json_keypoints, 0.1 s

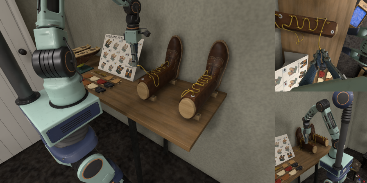R 441 20 199, -4 2 -100, -91 -41 3, 6. Base. Camera -147 -558 534, 60 59 -54, 66 -75 -8
{"arm": {"points": [445.8, 17.9, 318.6, 452.7, 25.7, 198.4, 429.2, 15.0, 199.1]}, "base": [0.0, 0.0, 0.000]}

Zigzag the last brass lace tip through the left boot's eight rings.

{"arm": {"points": [441.5, 45.4, 345.3, 438.1, 54.9, 225.3, 424.4, 40.4, 226.2]}, "base": [-0.1, 0.0, 0.000]}
